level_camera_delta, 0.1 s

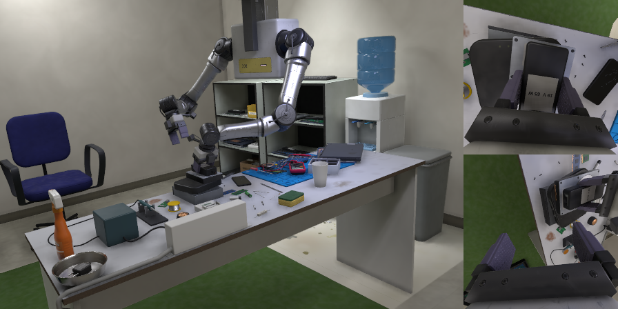R -270 365 1853, 25 91 -34, 53 -42 -73, 94. L -160 468 1698, -26 90 35, 81 0 59, 55. Base. Camera 1338, -2 24 97, 100 7 0

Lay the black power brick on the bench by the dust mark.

R500500500 L500492500499500499490 B500500500
